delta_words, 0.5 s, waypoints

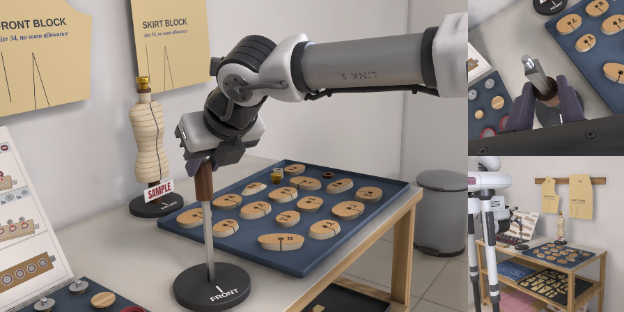R -60 232 699, -34 70 62, 88 0 48, 27. Base. Camera 1213, -2 30 95, 100 5 0

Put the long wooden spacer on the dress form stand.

R left 2 down 107 near 2 tipaway 0 close 5 B500500500
